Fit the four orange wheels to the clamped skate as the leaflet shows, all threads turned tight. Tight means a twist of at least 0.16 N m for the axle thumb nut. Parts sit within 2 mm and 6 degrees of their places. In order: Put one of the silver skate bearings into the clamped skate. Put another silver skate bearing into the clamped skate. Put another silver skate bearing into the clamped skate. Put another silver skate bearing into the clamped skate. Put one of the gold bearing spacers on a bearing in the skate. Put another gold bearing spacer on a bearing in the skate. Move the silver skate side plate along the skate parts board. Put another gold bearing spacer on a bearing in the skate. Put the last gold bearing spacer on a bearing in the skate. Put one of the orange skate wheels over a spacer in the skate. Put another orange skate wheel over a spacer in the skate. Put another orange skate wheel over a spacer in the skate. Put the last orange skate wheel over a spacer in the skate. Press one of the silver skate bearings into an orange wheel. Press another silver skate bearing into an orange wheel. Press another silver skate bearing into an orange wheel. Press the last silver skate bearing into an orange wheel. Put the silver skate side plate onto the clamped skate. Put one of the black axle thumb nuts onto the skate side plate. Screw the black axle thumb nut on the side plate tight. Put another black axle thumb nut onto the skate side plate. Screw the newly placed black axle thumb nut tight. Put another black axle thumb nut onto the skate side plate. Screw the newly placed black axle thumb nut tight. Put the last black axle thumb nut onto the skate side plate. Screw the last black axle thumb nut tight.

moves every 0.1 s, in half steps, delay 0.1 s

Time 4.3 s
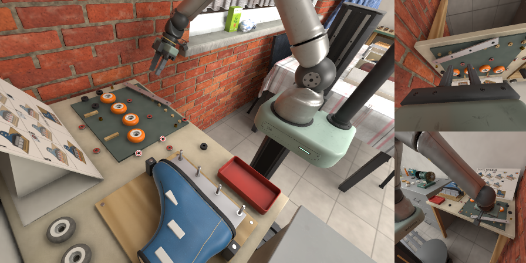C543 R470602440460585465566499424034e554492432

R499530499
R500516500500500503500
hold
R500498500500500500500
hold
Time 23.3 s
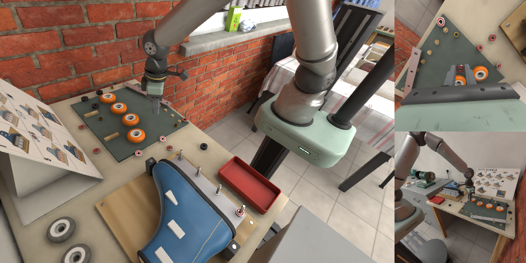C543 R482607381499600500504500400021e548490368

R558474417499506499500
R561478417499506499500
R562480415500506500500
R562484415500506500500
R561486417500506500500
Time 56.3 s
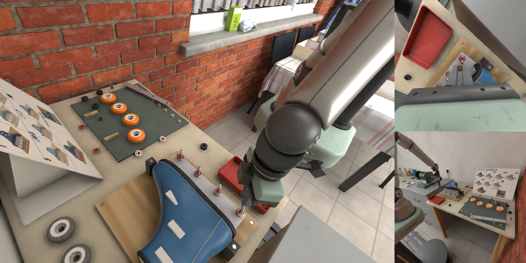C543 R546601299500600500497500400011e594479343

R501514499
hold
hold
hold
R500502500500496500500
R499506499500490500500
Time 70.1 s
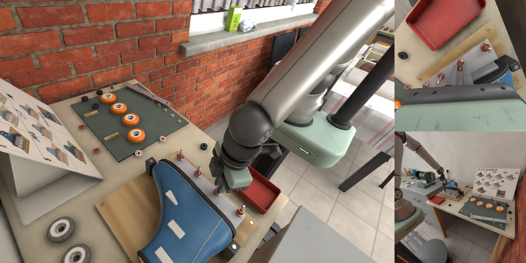C543 R532609312499600503524503403011e583482343

R500512500496494499500
R500512500
R500512500e500506489
R500510500
R500510500
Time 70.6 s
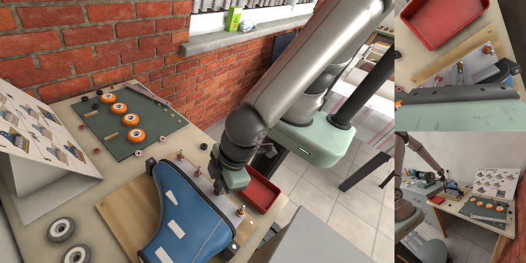C543 R532612312500600500528500404011e580483343

R500508500
hold
hold
R500502500500500500511
hold
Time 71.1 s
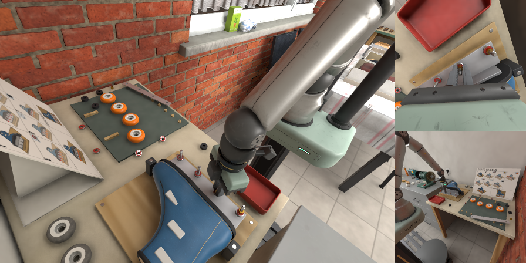C543 R532613312500600500528500404011e580484342

hold
hold
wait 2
R500482500
R499464501
R496450504
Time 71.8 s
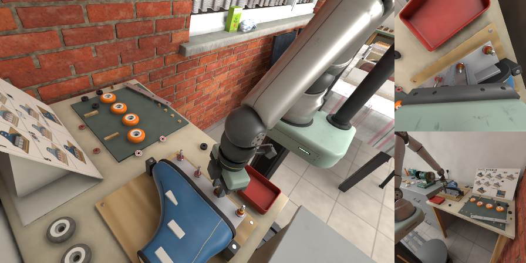C543 R532611312500600500528500404022e581483343

R493446513500502500500
R479456538500506500500
R462474567500512500500
R452486582500516500500
R449490588500516500518
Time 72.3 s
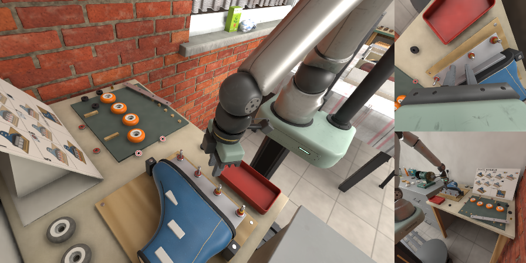C543 R526600322500600500522500402022e583477351

R448494589500516500500
R446498591501518499500
R448500589501518499500
R448500589500518500500
R448502589500518500500
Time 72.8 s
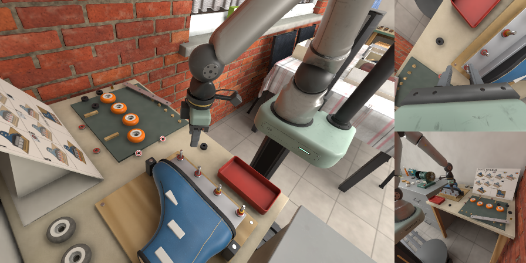C543 R512599347500600500506500400040e576476359

R448504589501518501500
R449504588501516501500
R448504589500516500500
R448506589500518500500
R448508589500518500500
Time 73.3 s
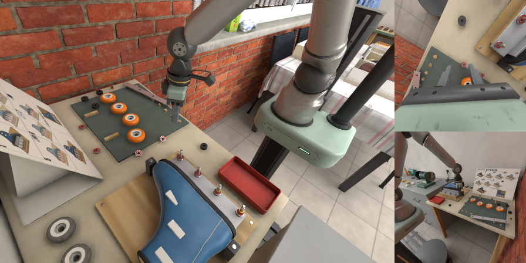C543 R498600371500600500489500401040e565479365

R449510588500518500500
R449510588500516500500e452528520
R449512588501516501500
R448512589501518501500
R448514589500518500500
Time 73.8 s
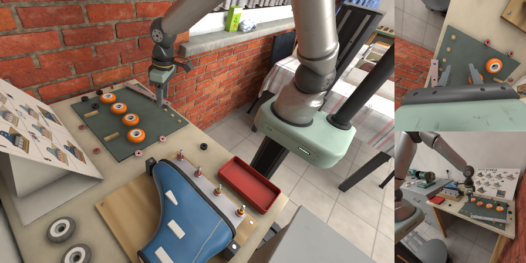C543 R484603396500600500473500404040e551486372

R449518588500516500500
R451520586501516501500
R451522586501518501500
R452528582500518500500
R456534575500516500500
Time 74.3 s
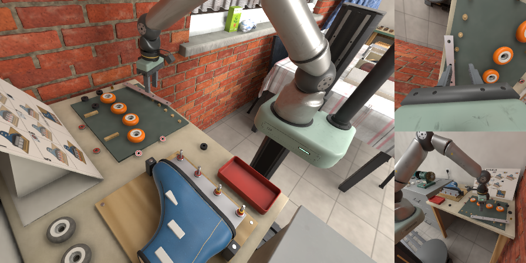C543 R470608420500600500457500410040e537498382

R465536561501512501500
R475536542500508503500
R486532523
R496524510
R499512501
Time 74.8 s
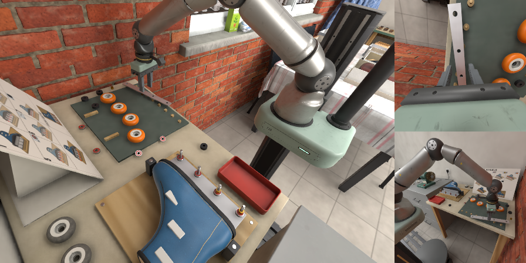C543 R463618432500600500450500413040e528510392

R500504500
hold
hold
R501510499501500499500
R501520499
R500522500
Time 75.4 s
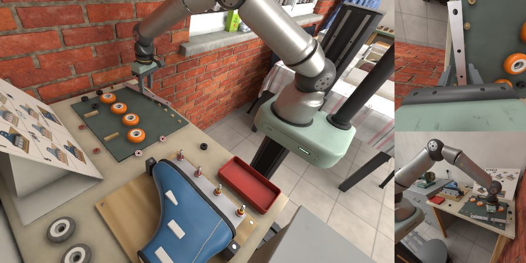C543 R463619432500600500450500413040e527511392

R500516500
R499508499
hold
R500500500
R500500500500500500460
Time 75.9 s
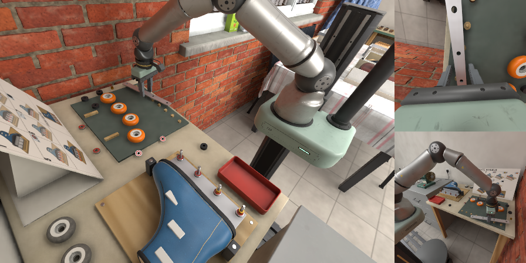C543 R463623432500600501450501413040e526513392

hold
hold
hold
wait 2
R500488500
R501476499
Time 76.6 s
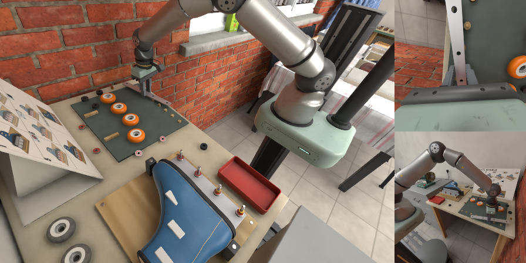C543 R463623432500600500450501413025e526513392

R504474484500502500500
R507480465500506500500
R513488439500512500500
R517496421500518500500e515484439
R518506417501520499500
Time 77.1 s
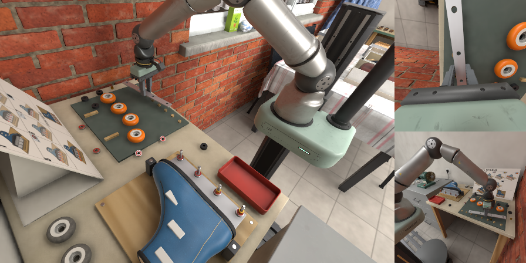C543 R465618422500600500445500417025e529508387

R517514421500518500500
R513522439500514500500
R508528460499508499500
R503528480
R501522496
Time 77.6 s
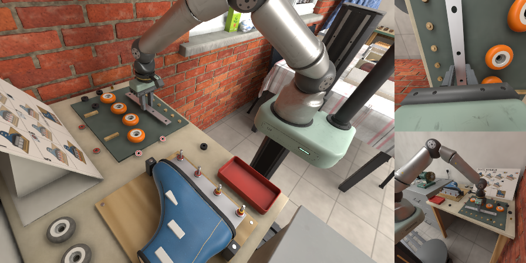C543 R468623406501600500434501424025e531508374

R500512500
R500504500
hold
hold
R500500500500500500510
hold
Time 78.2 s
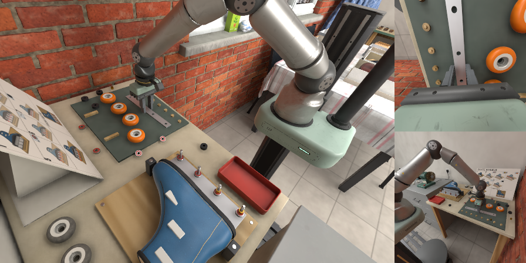C543 R468626405501600500434501425025e530509374

hold
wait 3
R500486500
R499472504
R494460520500498500500
R486456540500496500500
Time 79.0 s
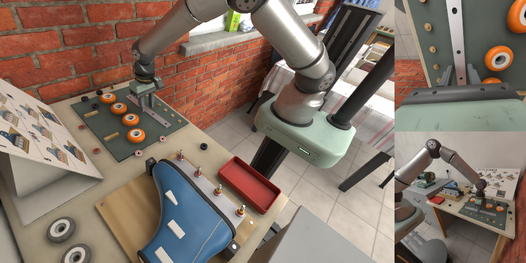C543 R468622406501600500434501424035e531508374

R477464562500494500500
R472476576500492500489
R469488579500490500500
R472494574499492501500
R479504561499494501500
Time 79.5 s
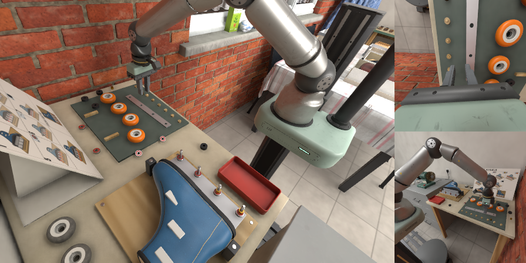C543 R462614423501600500439501420024e529508384

R483508548
R490512527500498500500
R494516511
hold
R500504500
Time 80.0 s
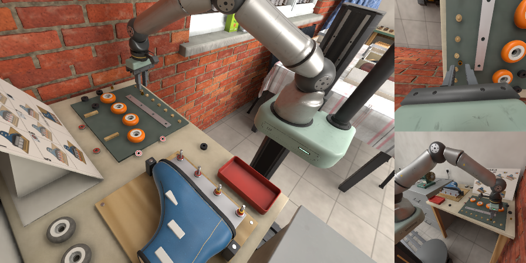C543 R458617433500600499442500418024e525514392

hold
R500500500
R500502500
R501510501500494500500
R503520500500490500500
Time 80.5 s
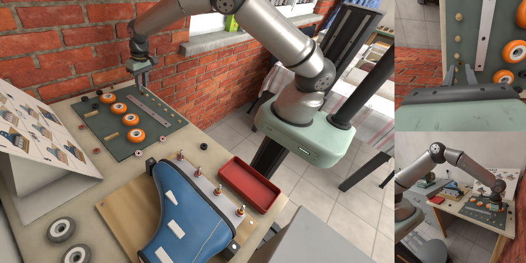C543 R458617433500600500443500418024e525514392

R503528500500490500500
R500530500500490500500
R500526500
R500520500
R500510500
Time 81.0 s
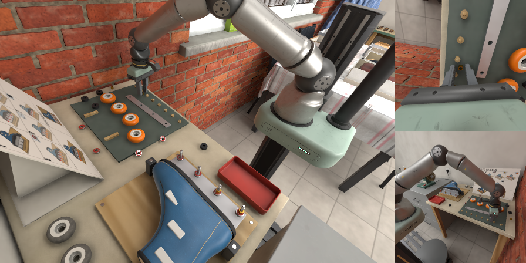C543 R458625433500600500449500414024e524517394

hold
R500500500
R500500500501498501476
hold
R500500500500500500500
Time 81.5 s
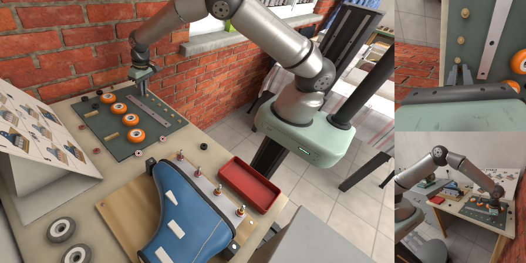C543 R458625434500600500450500414011e523518394

R500500500
hold
hold
R500484500
R501464496
R513444479
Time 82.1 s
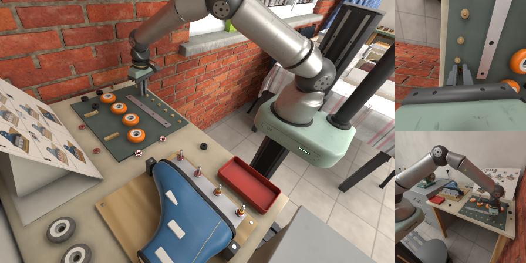C543 R458624434500600500449500414011e524517394

R524434459500498500500e531446460
R535438439e540440449
R542450424500496497500
R547462417500496497500
R548468415500496500500
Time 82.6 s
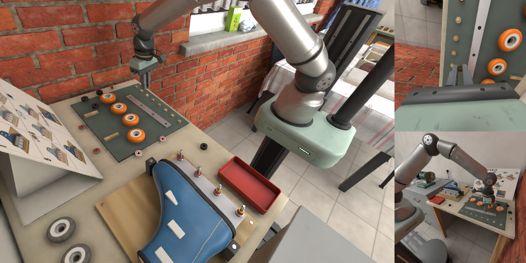C543 R465609421500600500451500413011e533502383

R549474414
R549478411499496499500
R549482411500496497500
R549484411
R551486409500496500500
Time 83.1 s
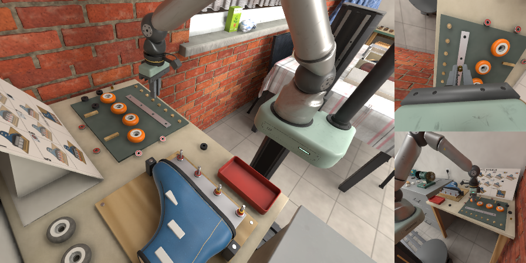C543 R479602397500600500454500411011e548490371

R549486411
R551488409500496500500
R551492409
R551494409499496499500
R551494409
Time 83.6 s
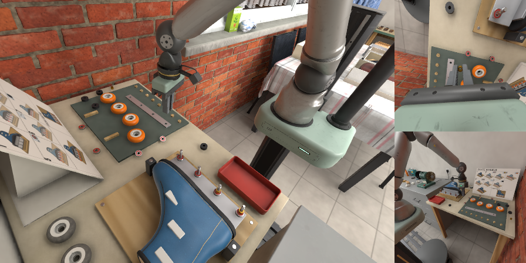C543 R493598372499600500457500410011e562482362

R549496411500496500500e547490467
R551498409
R549500408500496500500
R549502411
R548506412499498499500
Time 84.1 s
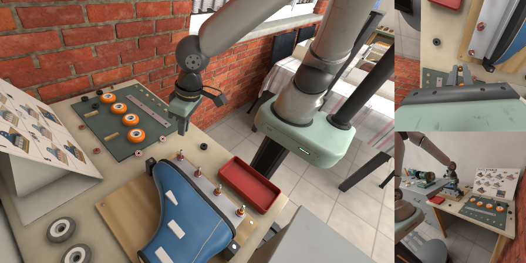C543 R507597347500600500460500408011e575479354

R547510417499496499500
R538516431
R530520448
R517522469
R507520487
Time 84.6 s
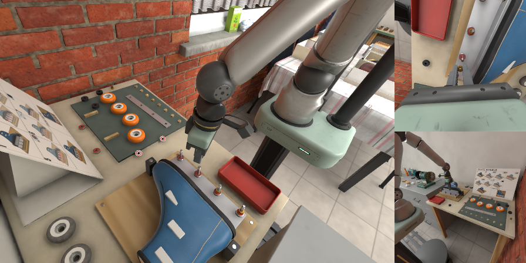C543 R518601327500600500462500408011e581480347

R501514499
hold
hold
hold
R500502500500496500500
R499506499500490500500
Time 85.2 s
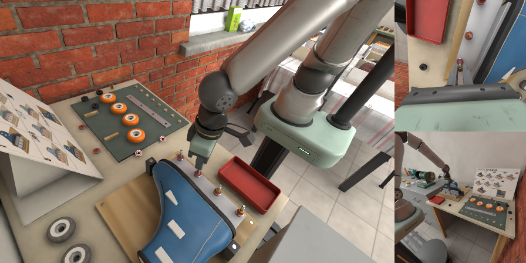C543 R519604325500600500462500408011e580481346

R500508500500484500500
R501506499500482500500
R501504501500480500500
R500502503500480500500
R499502501500480500500
